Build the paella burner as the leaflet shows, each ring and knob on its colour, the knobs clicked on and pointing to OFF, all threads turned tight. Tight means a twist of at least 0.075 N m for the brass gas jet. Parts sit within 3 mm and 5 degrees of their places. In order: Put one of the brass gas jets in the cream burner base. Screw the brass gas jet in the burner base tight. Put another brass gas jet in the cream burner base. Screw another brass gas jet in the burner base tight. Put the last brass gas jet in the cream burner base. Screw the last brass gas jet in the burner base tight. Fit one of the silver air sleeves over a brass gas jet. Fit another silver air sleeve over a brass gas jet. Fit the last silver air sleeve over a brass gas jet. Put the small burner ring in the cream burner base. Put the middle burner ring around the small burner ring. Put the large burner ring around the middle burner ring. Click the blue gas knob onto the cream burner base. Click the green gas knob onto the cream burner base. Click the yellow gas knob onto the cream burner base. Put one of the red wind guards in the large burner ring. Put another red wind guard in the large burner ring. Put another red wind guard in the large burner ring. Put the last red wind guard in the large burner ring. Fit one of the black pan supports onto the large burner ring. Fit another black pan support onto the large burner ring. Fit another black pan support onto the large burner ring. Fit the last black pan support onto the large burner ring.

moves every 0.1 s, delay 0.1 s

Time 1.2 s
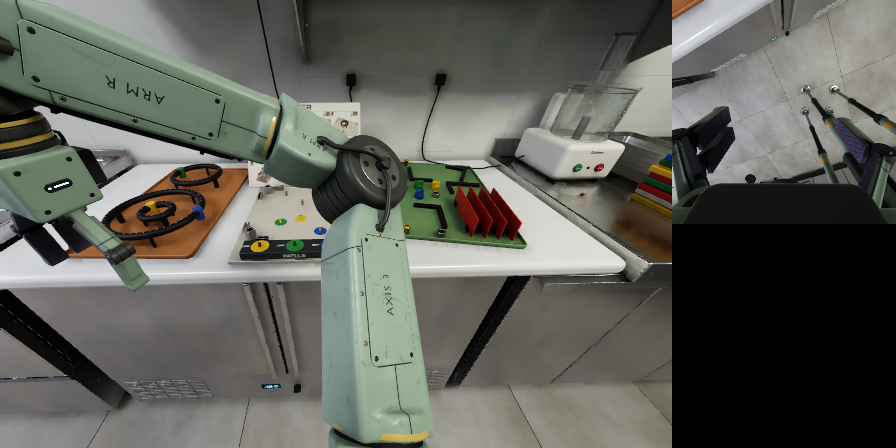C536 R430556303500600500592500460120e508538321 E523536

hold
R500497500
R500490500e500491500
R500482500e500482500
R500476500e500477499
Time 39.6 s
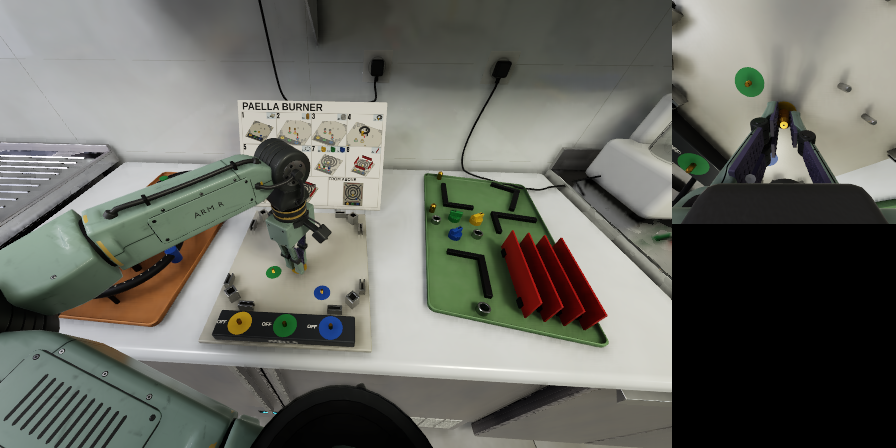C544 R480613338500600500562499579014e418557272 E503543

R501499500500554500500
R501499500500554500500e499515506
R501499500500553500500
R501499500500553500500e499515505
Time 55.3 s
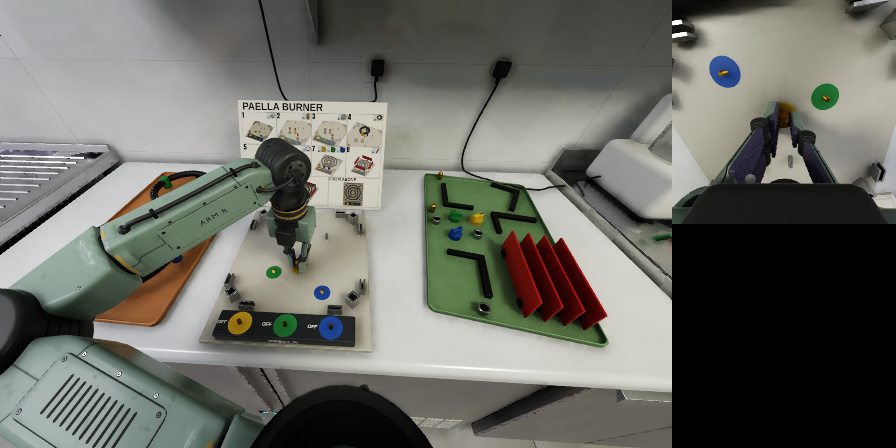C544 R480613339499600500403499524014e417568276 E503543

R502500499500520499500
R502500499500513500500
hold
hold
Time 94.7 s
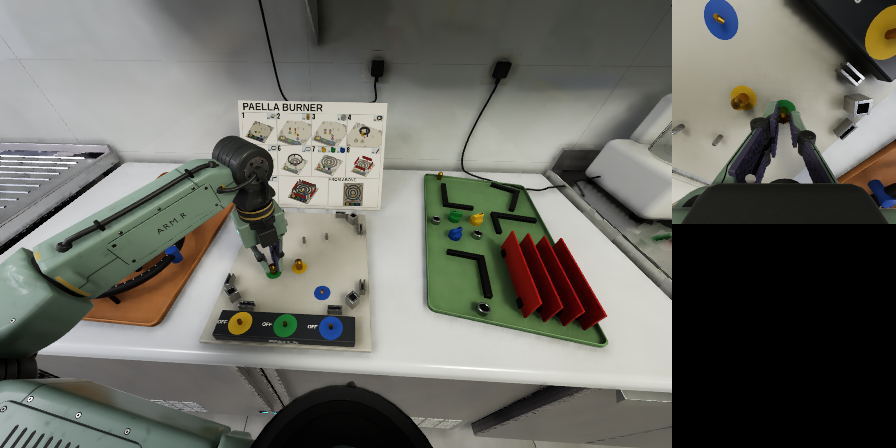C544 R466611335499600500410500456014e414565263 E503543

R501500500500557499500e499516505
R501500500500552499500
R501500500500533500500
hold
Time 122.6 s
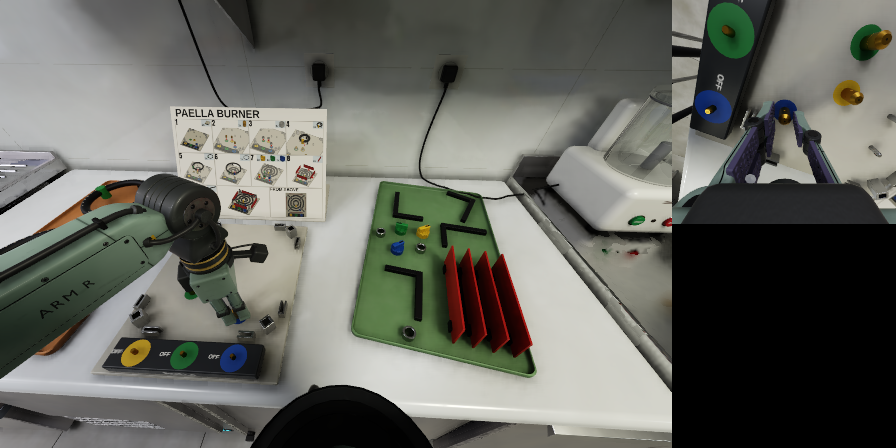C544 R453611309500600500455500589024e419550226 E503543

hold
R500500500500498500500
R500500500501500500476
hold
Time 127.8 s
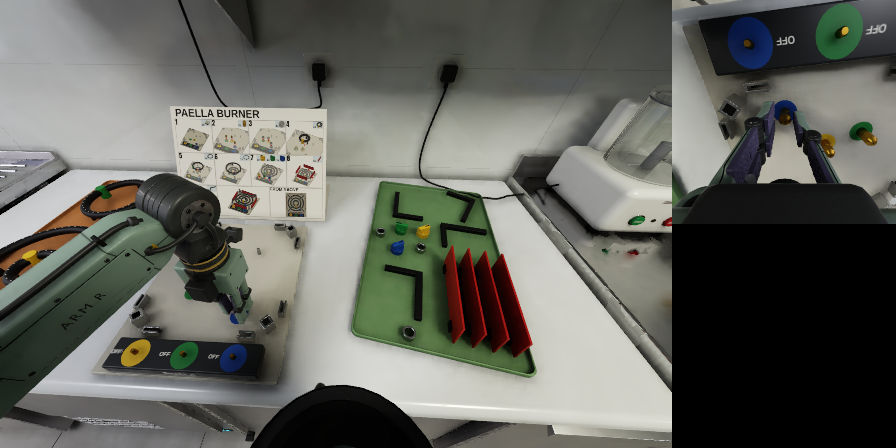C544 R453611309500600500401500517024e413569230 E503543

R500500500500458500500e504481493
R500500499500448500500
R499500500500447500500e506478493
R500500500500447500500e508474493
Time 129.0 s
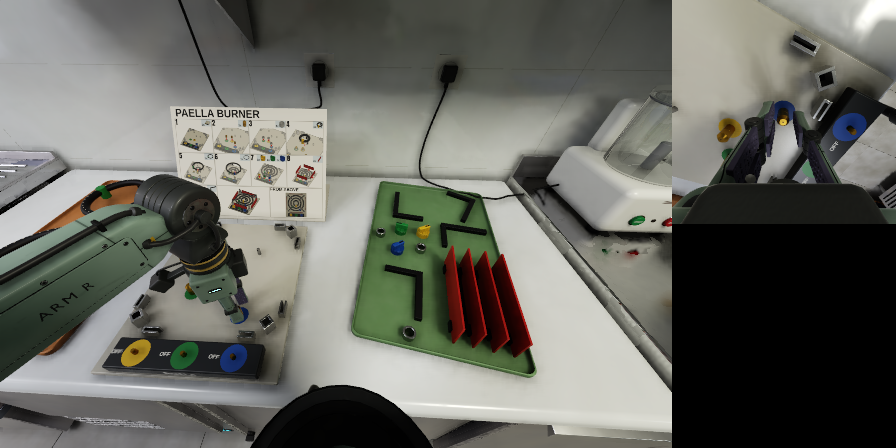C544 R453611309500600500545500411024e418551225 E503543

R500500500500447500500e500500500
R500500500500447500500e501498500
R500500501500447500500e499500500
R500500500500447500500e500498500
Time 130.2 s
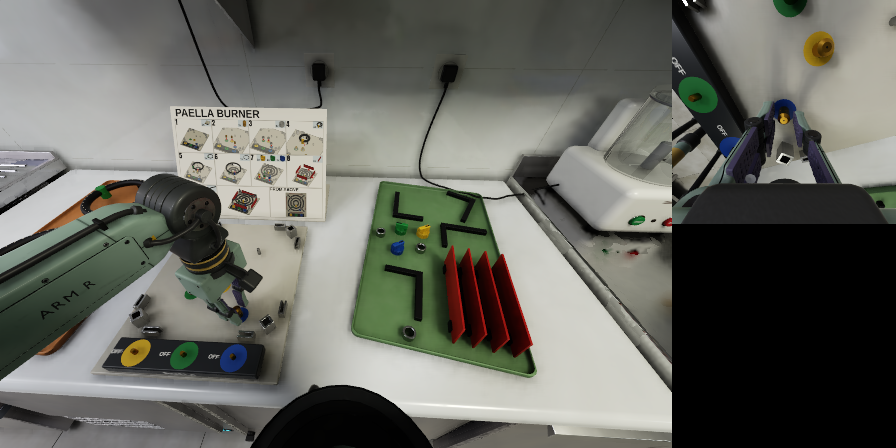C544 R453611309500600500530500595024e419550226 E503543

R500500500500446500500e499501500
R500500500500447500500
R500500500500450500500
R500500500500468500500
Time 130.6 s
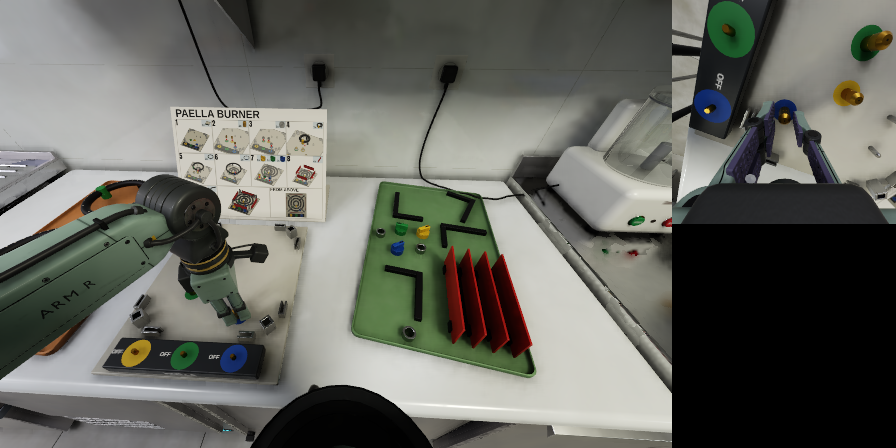C544 R453611309500600500453500588024e419550226 E503543

hold
hold
R500500500500500500476
hold
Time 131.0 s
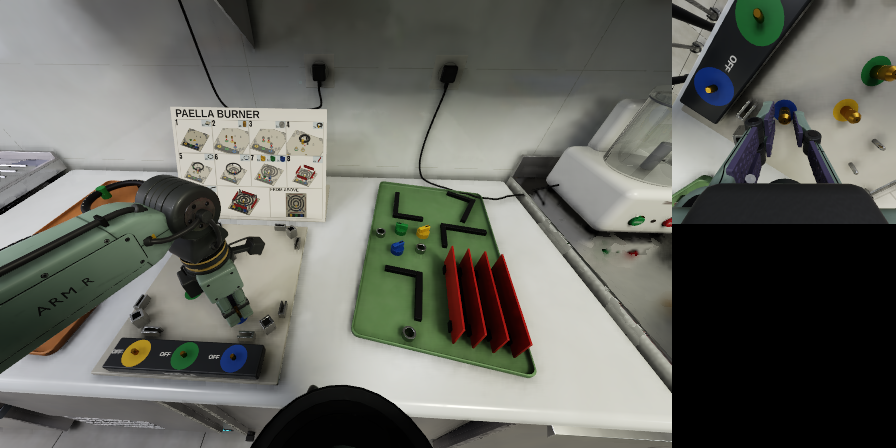C544 R453611309500600500438500578024e420546225 E503543

hold
hold
hold
hold
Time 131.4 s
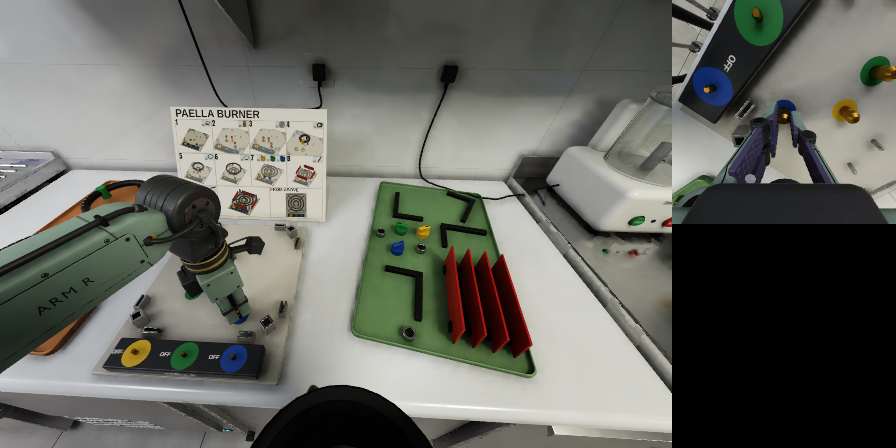C544 R453611309500600500437500578014e420546225 E503543

hold
hold
hold
hold
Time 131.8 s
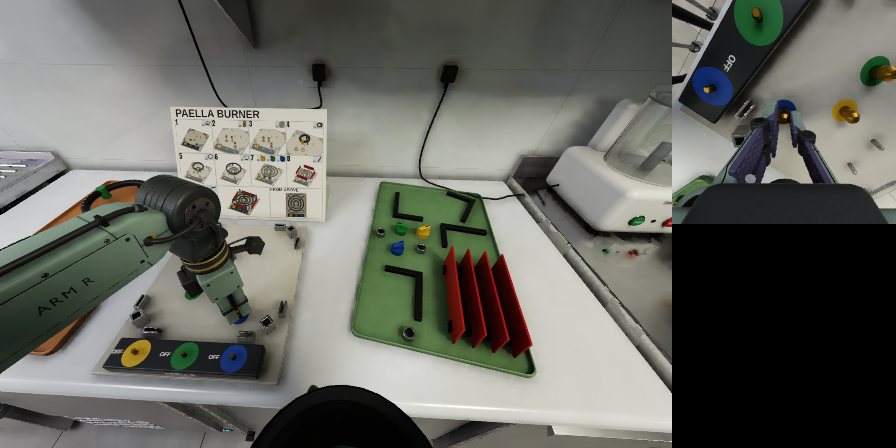C544 R453611309500600500437500578014e420546225 E503543

R501499499500523500500
R501499499500545500500e491522502
R500499499500552500500
R500499499500553500500e492523504
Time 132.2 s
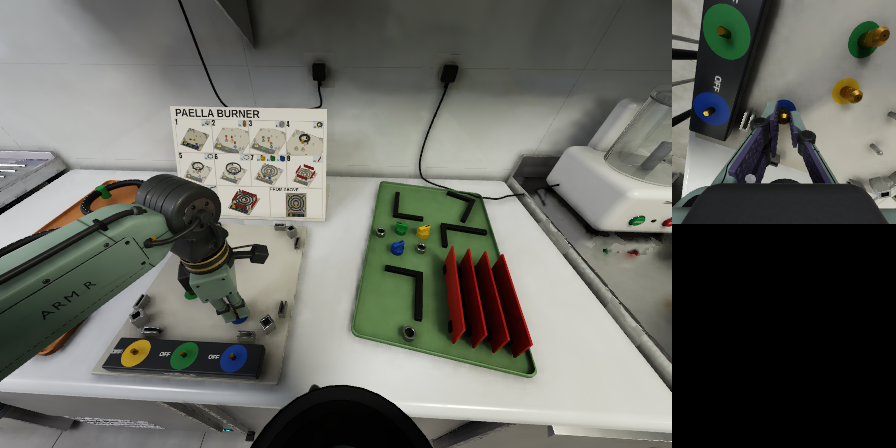C544 R453611309500600500474500597014e418551226 E503543

R500499499500554500500
R500499499500554500500
R500499500500554500500e493524506
R500499500500554500500e498508504
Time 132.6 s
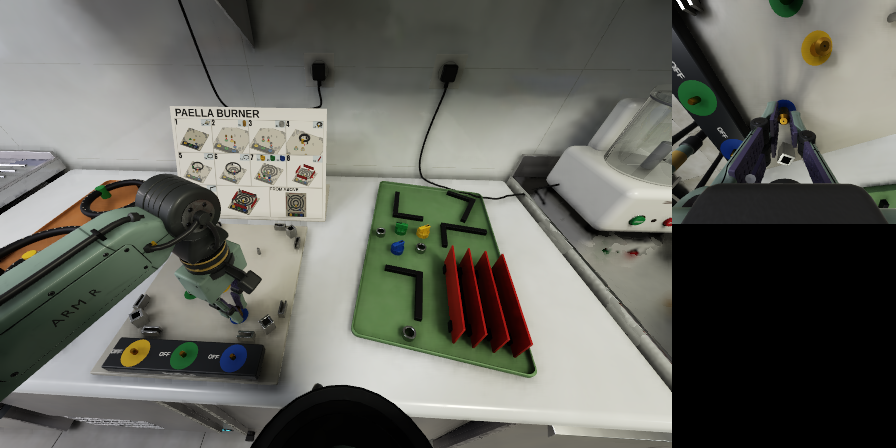C544 R453611309500600500550500586014e415561228 E503543

R500499500500554500500e500500500
R500499500500553500500e499504501
R500499500500552500500e500500500
R500499500500553500500e499504501
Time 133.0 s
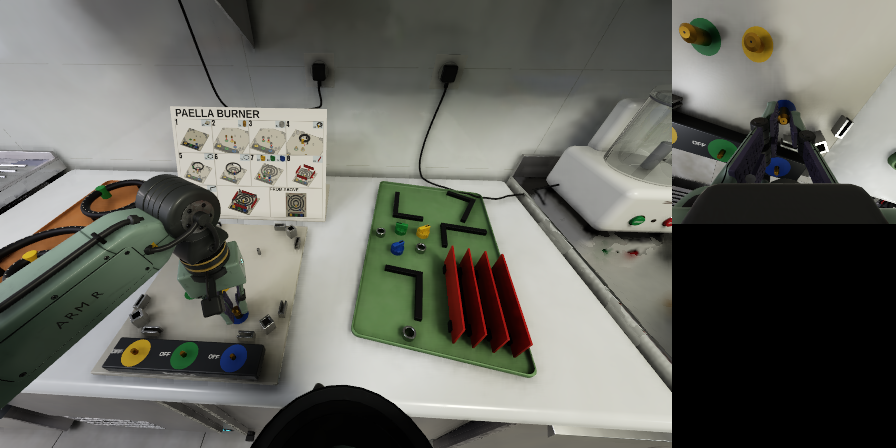C544 R453611309500600500597500525014e414565229 E503543

R500499500500554500500e501498500
R501499501500554500500e500499501
R501499501500553500500e501494499
R501499501500554500500e499501500
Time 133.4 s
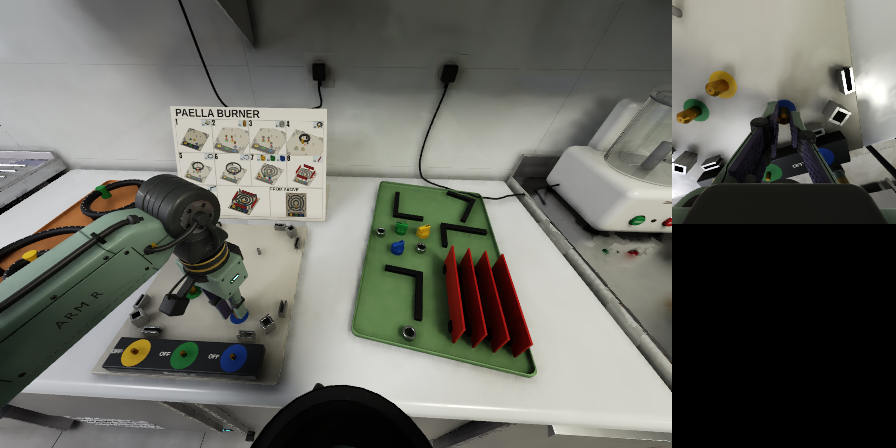C544 R453611309500600500586500449014e414565229 E503543

R501499501500554499500e500500500
R501499501500554499500e500500501
R501499500500552500500e499503501
R502499500500554500500e500499501
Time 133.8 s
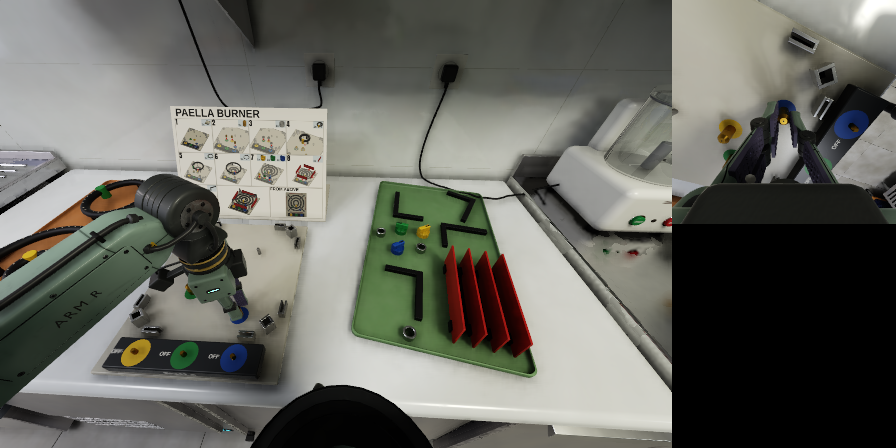C544 R453611309500600500523500403014e414565229 E503543

R502499500500553499500e500500500
R502499500500553499500e501496499
R502499500500553499500e499503500
R502499500500552499500e500499499
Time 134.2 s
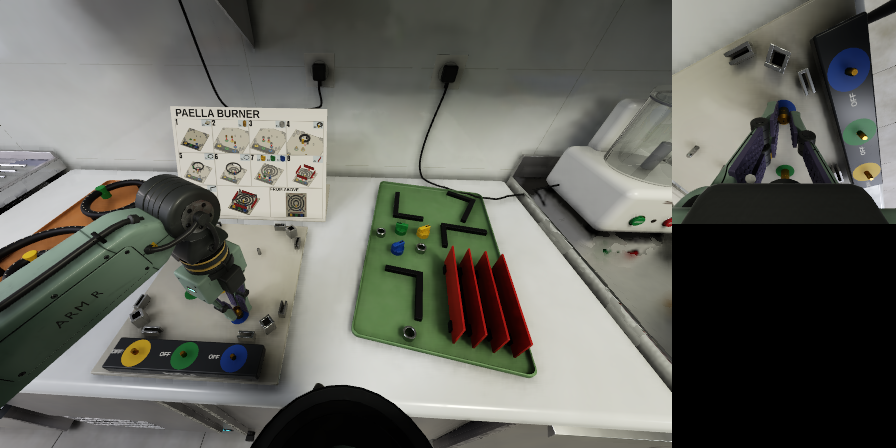C544 R453611309500600500447500415014e414565229 E503543

R502499500500554499500e500501501
R502499499500554499500e501499501
R502498499500553500500e500500500
R502498499500550500500e498508502
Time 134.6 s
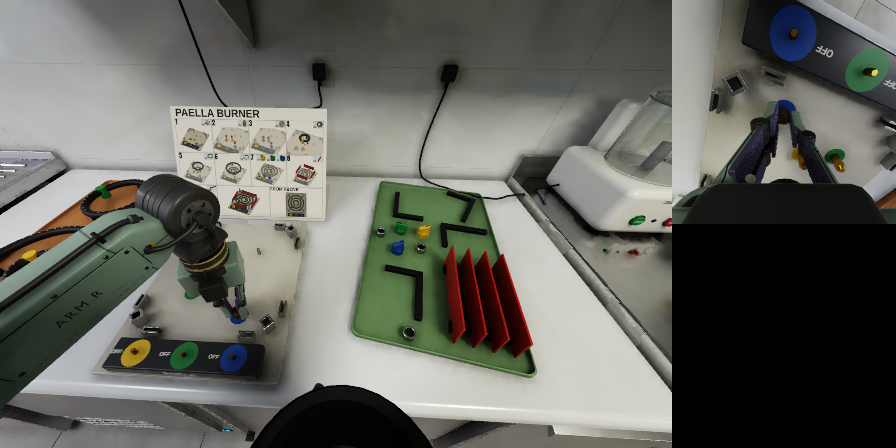C544 R453611309500600500402500478014e414565229 E503543

R501498499499532499500
R501498499499512499500
hold
hold
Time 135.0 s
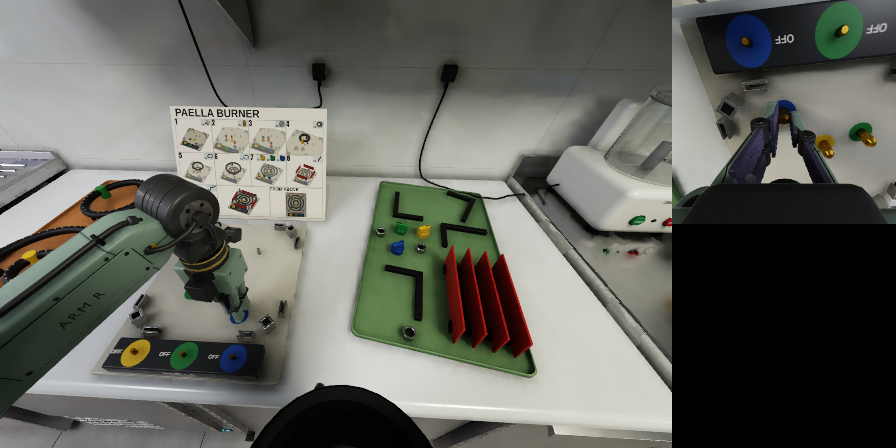C544 R453611309500600500401500517014e413568230 E503543

R501498499500499500510
hold
hold
hold
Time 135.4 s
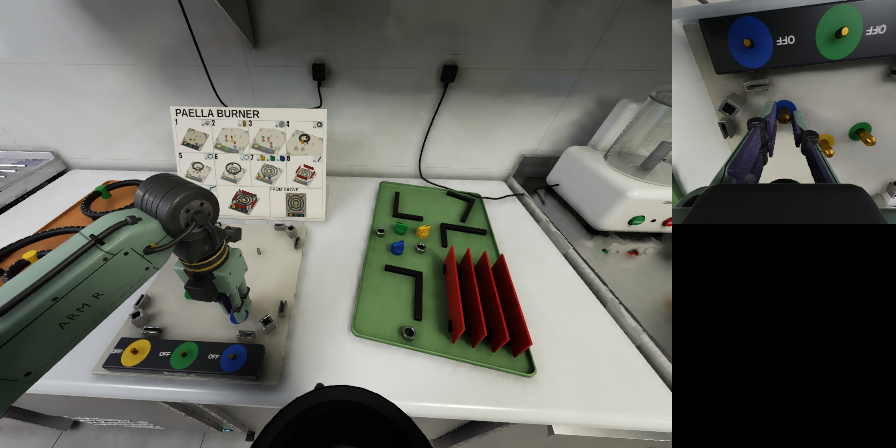C544 R453611309500600500401500516023e413568230 E503543

R500501500499497500500
R501501500500480500500e502490497
R500500500500461500500
R500499500500451500500e506477494
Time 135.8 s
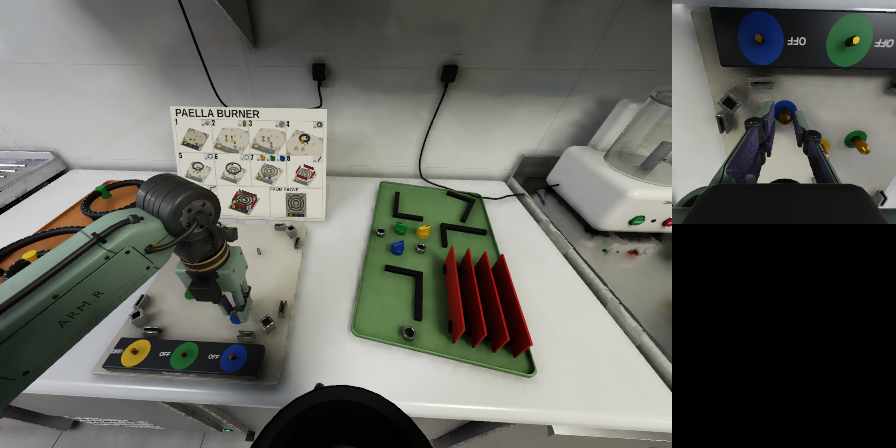C544 R453611309500600500400500496024e414566230 E503543

R500500500500450500500
R500500500500450500500e507477493
R500500500500450500500
R500500500500449500500e509476494
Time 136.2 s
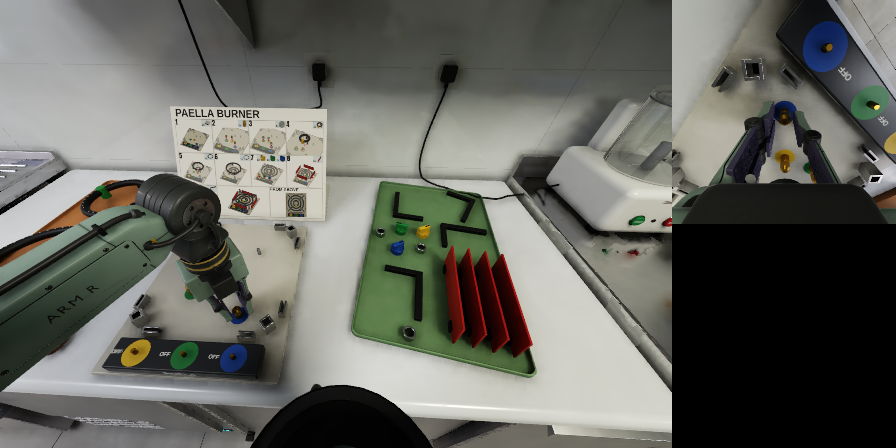C544 R453611309500600500429500430024e416557227 E503543

R500500500500450500500e505487497
R500499500501451500500e503495499
R500500500501450500500e500502499
R500500500500451500500e500500499
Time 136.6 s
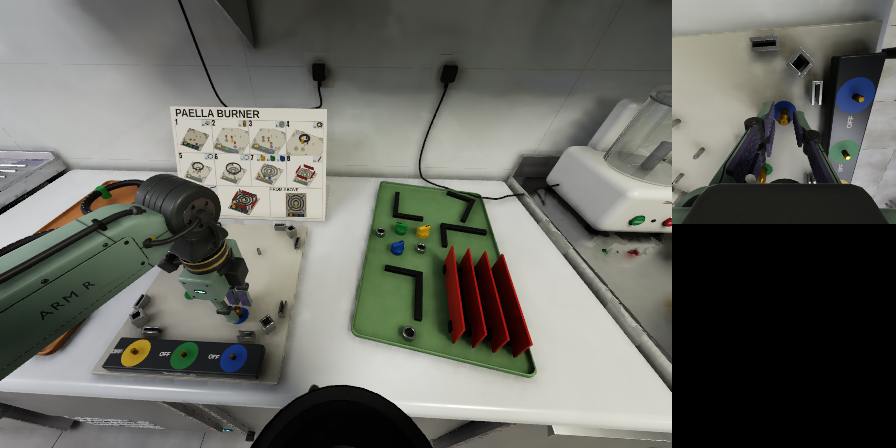C544 R453611309500600500495500400024e419551226 E503543

R500500500500450500500e499502500
R500500500500450500500e500500500
R500500500500450500500e499502500
R500500500500450500500e500500500
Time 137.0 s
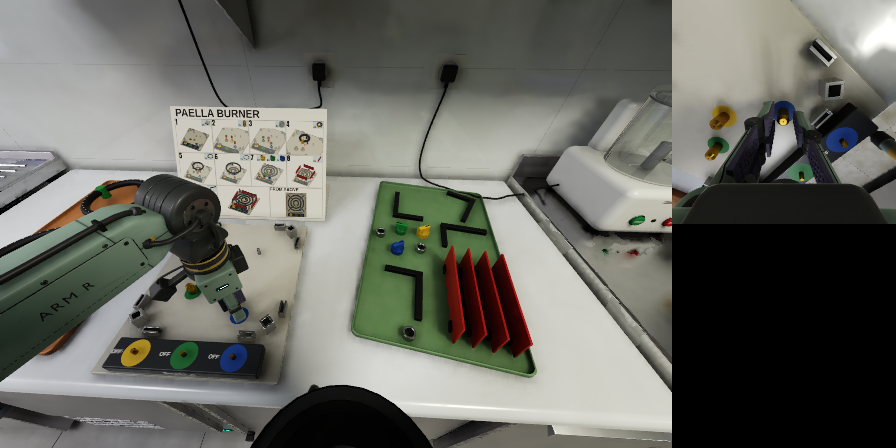C544 R453611309500600500564500423024e418551226 E503543

R500500500500453500500
R500500500500470500500
hold
hold
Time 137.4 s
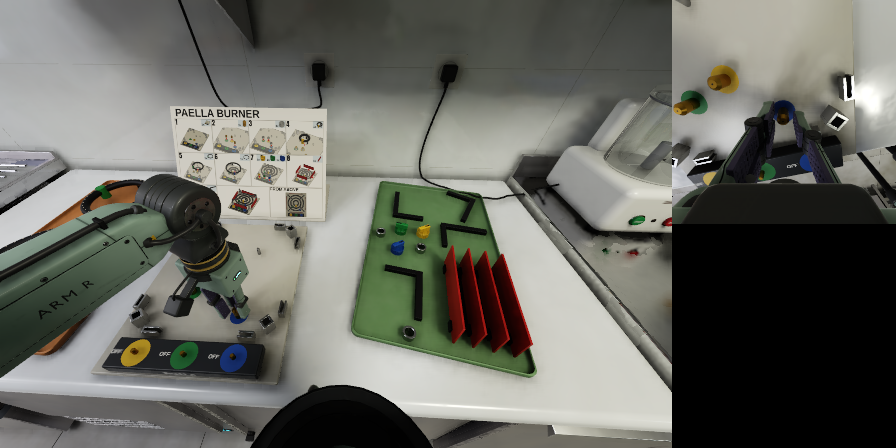C544 R453611309500600500594500467024e419549225 E503543

R500500500500500500476
hold
hold
hold
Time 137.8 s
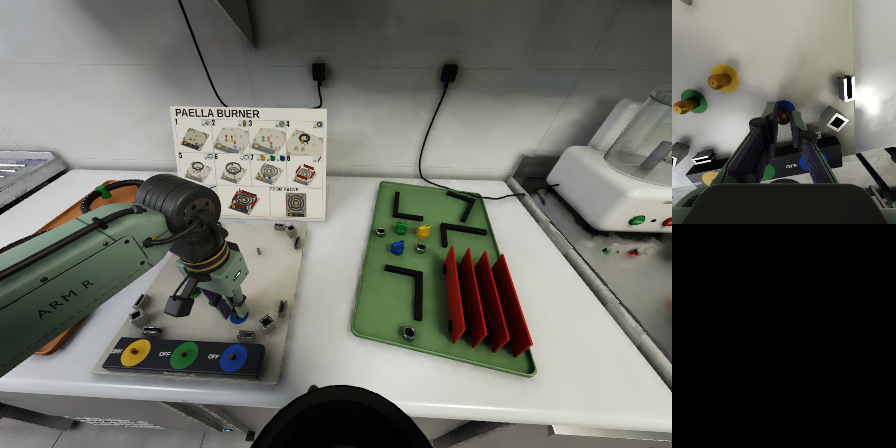C544 R453611309500600500595501468015e419549225 E503543

hold
hold
hold
hold
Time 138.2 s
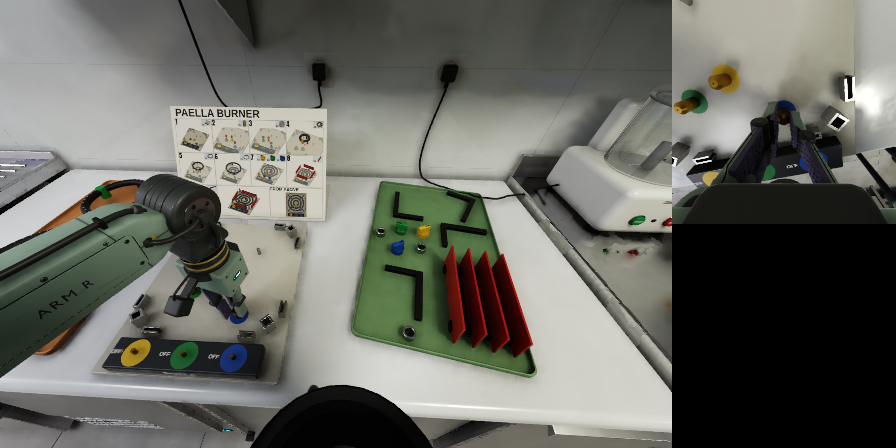C544 R453611309500600500595501467014e419549225 E503543

hold
hold
R500500500500520499500e496509501
R500500500500540499500
R500500500500548500500e491524504
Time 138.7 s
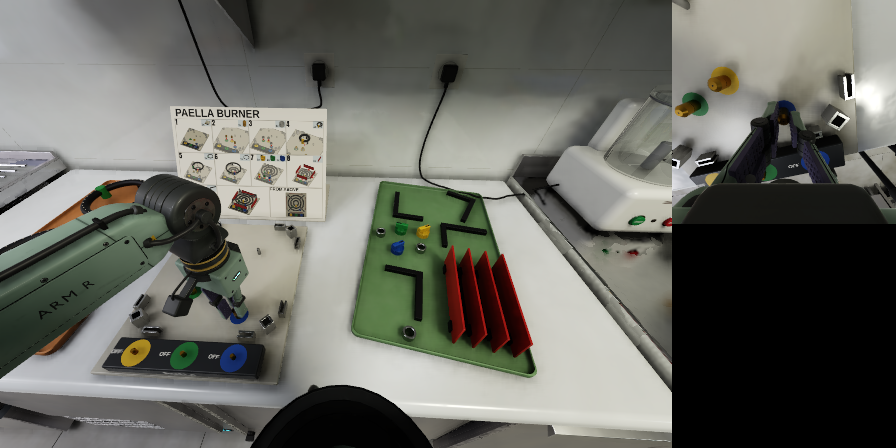C544 R453611309500600500590500457013e419550225 E503543

R500500500500548500500
R500500500500549500500e493522505
R500500500500549500500
R501500500500549500500e495519506
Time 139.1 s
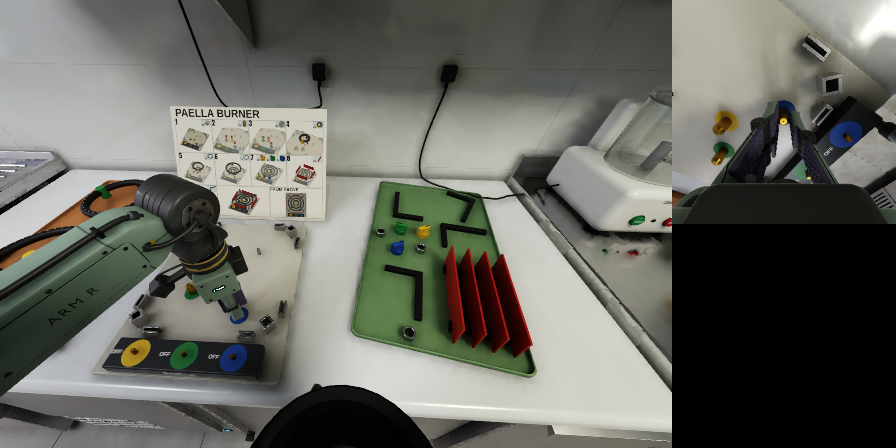C544 R453611309500600500540500408014e415560228 E503543

R501500500500548500500e498507502
R501500500500547500500e500499500
R500500500500549500500e500501500
R501500500500549499500e501497499
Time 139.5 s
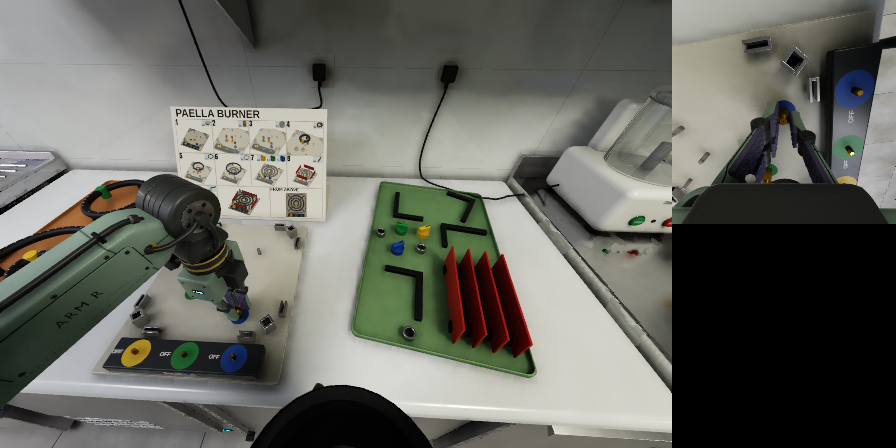C544 R453611309500600500470500405013e414565229 E503543

R501499500500548499500e500502502
R501499500500548500500e500500501
R501499500500547500500e500499500
R501499500500538500500
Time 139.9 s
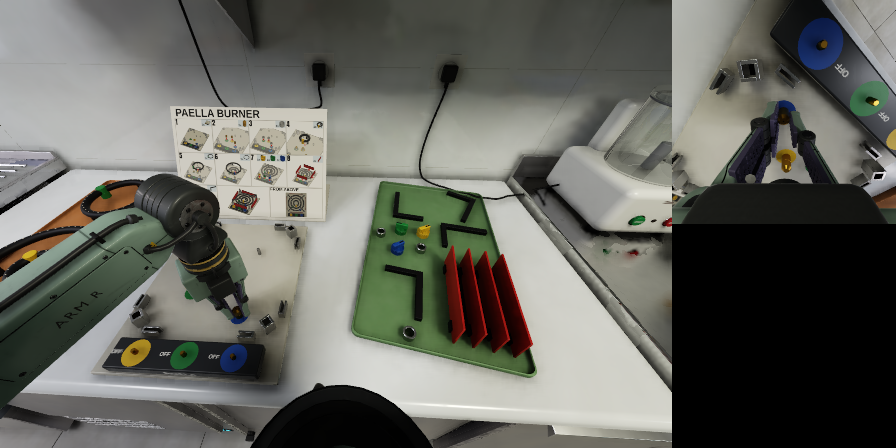C544 R453611309500600500415500448014e414565229 E503543

R501500500500527499500e499506503
R501500500500522499500
R502500500500521500500
R502500500500521500500
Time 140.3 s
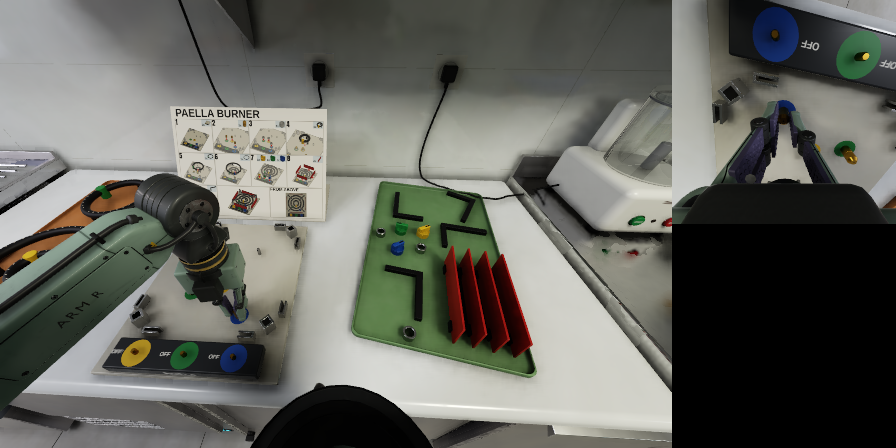C544 R453611309500600500400500490014e414567230 E503543

R501500500500519499500e499507502
R501500500500512499500
hold
hold
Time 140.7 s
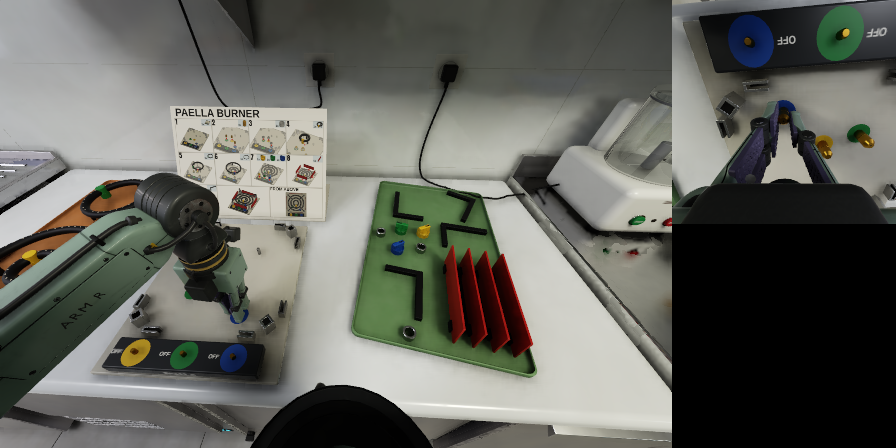C544 R453611309500600500401500515013e413569231 E503543

R502500500500501500510
hold
hold
R500500500
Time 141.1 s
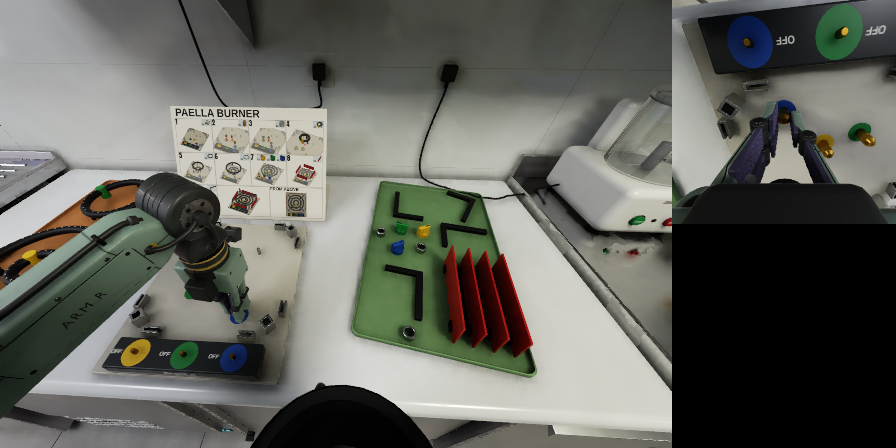C544 R453611309500600500401500516017e413569231 E503543

hold
hold
hold
R500496500
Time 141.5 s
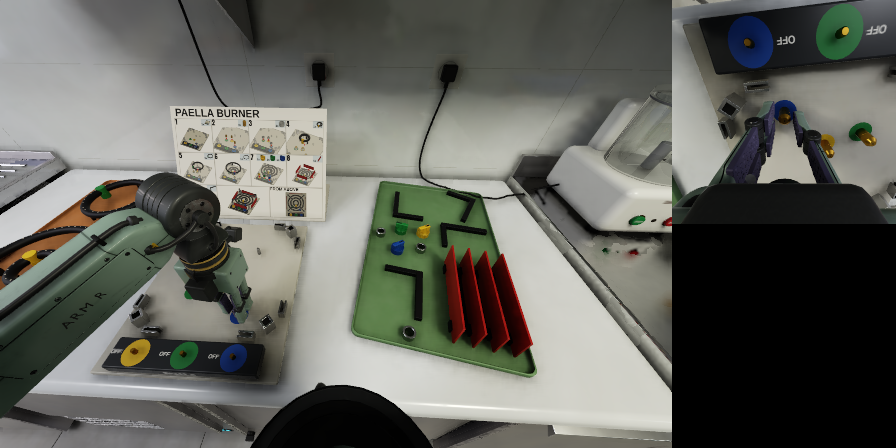C544 R453611309500600500401500516024e413569231 E503543

R500492500
R501488500
R503488502500499500512
R509491507500496500500
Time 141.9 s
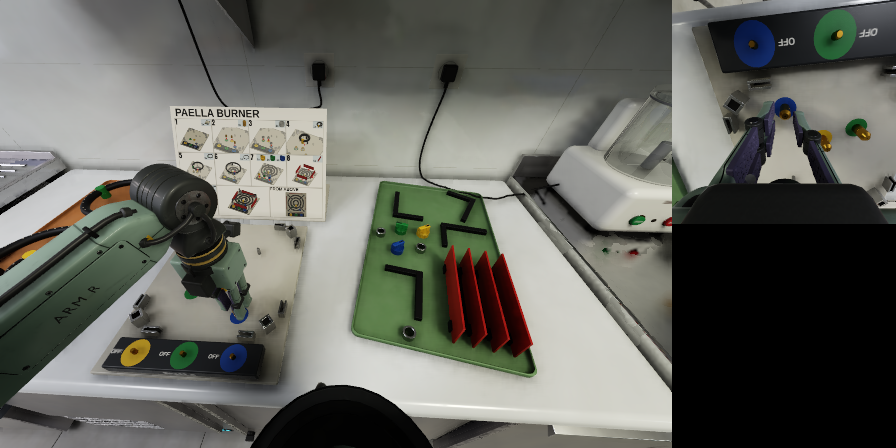C544 R453607309500600500401500516024e413568231 E503543

R517494513500492500500e500484520
R529497522500488500500e501477534
R539499529500484500500e503474546
R546500535500480500500e507472556
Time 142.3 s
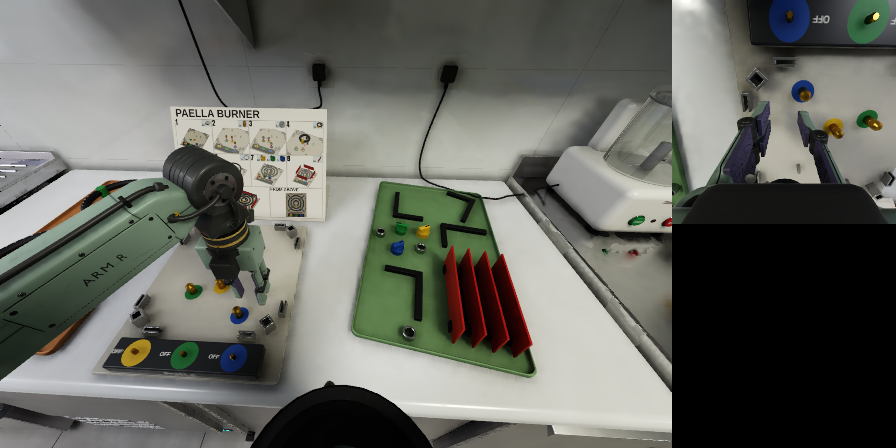C544 R463605316500600500400500502036e413562240 E503543

R548500536500479500500e513472559
R550500536500479500500e518474560
R550500537501479499500e520488562
R551500538501479499500e522497563
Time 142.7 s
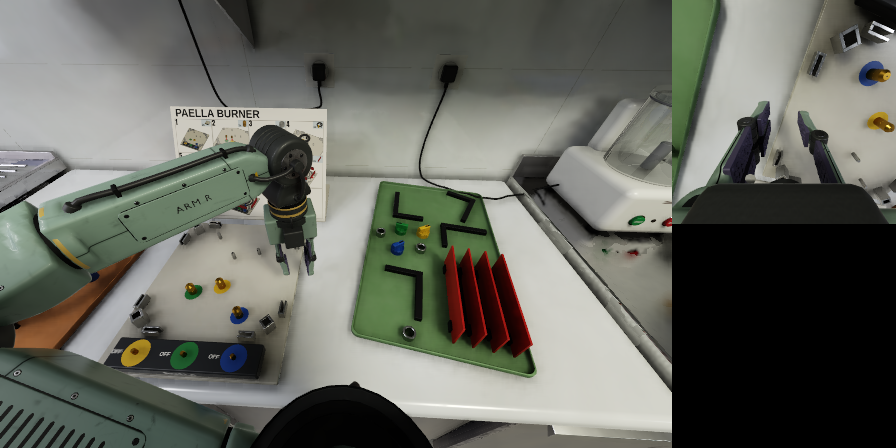C544 R484605332499600499404499471036e419549266 E503543

R550500538501479500500e526504563
R550502537501478500500e530507560
R550504537501478500500e535501553
R551506539501478500500e540496549
